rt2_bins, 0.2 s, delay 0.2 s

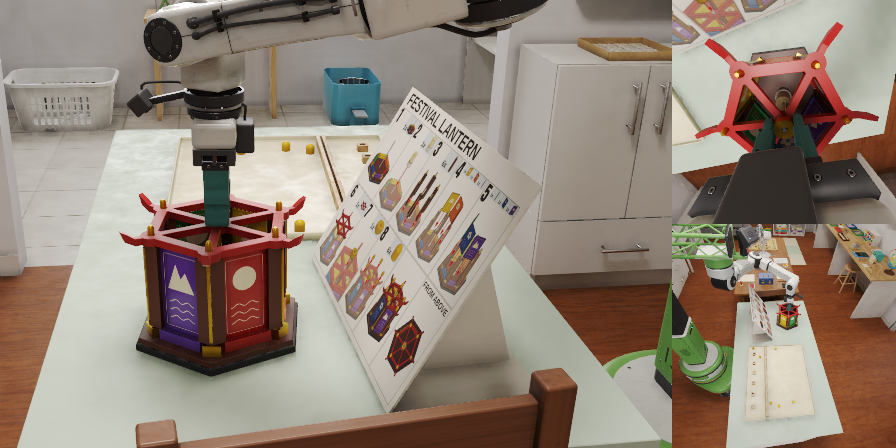R 759 139 168, 0 1 -100, 6 100 1, 27. Base. Camera 768 1096 557, -15 -91 -39, -99 15 2

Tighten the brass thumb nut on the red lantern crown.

0 128 128 128 128 128 128 149 128 128 128
